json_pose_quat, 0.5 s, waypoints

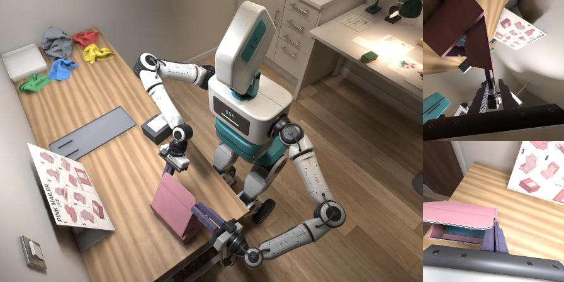R 500 -36 144, 55 4 -83, 5 -100 -1, 2. L 482 165 217, 5 -100 -1, 83 4 56, 30. Base. Camera 688 494 1157, -39 -44 -81, -73 69 -3
{"right": {"position": [0.500, -0.036, 0.144], "rotation": [0.014, -0.957, -0.020, -0.289], "gripper": 0.002}, "left": {"position": [0.482, 0.165, 0.217], "rotation": [0.632, 0.618, 0.347, -0.314], "gripper": 0.030}, "base": [0.000, 0.000, 0.000]}

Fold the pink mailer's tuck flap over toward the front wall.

{"right": {"position": [0.500, -0.037, 0.141], "rotation": [0.013, -0.959, -0.019, -0.282], "gripper": 0.000}, "left": {"position": [0.485, 0.147, 0.216], "rotation": [0.631, 0.623, 0.338, -0.316], "gripper": 0.000}}
